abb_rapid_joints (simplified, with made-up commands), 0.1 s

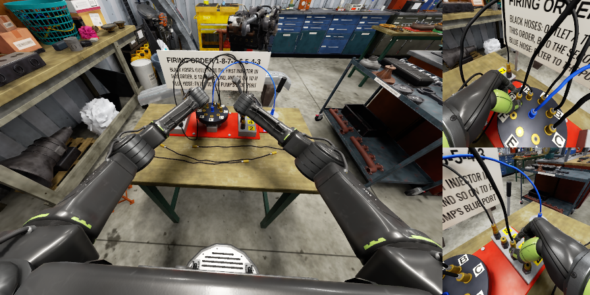R joints 67 7 -63 57 11 -73 121, 736 -79 126, 54 30 -78, 50 -87 1, 2, tips 15 35 124, 16 58 126, 6 45 62, -10 43 55, -22 42 51. L joints 68 11 -58 52 14 -67 113, 760 137 126, 53 -33 -78, -50 -86 2, 1, tips 13 -37 125, 15 -60 126, 7 -45 62, -10 -43 56, -22 -42 51. Torso joints 456. Base. Head 3 49. Camera 104 4 571, 65 4 -76, 6 -100 0
T_ROB_R: MoveAbsJ [67.5,6.9,-63.3,56.6,10.8,-73.3,120.8], v10, fine, tool0;
T_ROB_R: g_MoveTo 2.1;
T_ROB_R: Set_thumb [15.2,34.7,124.0];
T_ROB_R: Set_index [15.7,58.4,125.5];
T_ROB_R: Set_middle [6.3,45.2,62.4];
T_ROB_R: Set_ring [-10.0,43.2,55.4];
T_ROB_R: Set_little [-22.2,42.4,50.6];
T_ROB_L: MoveAbsJ [67.6,10.6,-57.8,51.8,13.7,-66.5,113.3], v10, fine, tool0;
T_ROB_L: g_MoveTo 1.0;
T_ROB_L: Set_thumb [12.9,-36.5,124.8];
T_ROB_L: Set_index [15.5,-59.9,126.1];
T_ROB_L: Set_middle [6.6,-45.1,62.2];
T_ROB_L: Set_ring [-10.3,-43.3,55.6];
T_ROB_L: Set_little [-21.8,-41.5,50.9];
Set_torso [455.9];
Set_base [0.0,0.0,0.0];
Set_head [3.2,49.3];

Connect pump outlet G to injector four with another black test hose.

T_ROB_R: MoveAbsJ [66.4,7.1,-64.3,57.4,8.5,-72.7,122.4], v50, fine, tool0;
T_ROB_R: g_MoveTo 0.2;
T_ROB_R: Set_thumb [17.0,47.9,119.9];
T_ROB_R: Set_index [17.7,45.1,120.6];
T_ROB_R: Set_middle [6.3,44.8,62.7];
T_ROB_R: Set_ring [-9.8,43.6,55.4];
T_ROB_R: Set_little [-21.8,42.5,50.8];
T_ROB_L: MoveAbsJ [66.6,11.0,-57.9,52.7,12.5,-65.4,114.9], v40, fine, tool0;
T_ROB_L: g_MoveTo 0.4;
T_ROB_L: Set_thumb [16.3,-51.8,120.0];
T_ROB_L: Set_index [17.9,-44.4,120.9];
T_ROB_L: Set_middle [6.6,-45.2,62.2];
T_ROB_L: Set_ring [-10.4,-43.6,55.2];
T_ROB_L: Set_little [-21.4,-41.5,50.9];
Set_base [0.0,0.1,0.0];
Set_head [3.0,49.3];
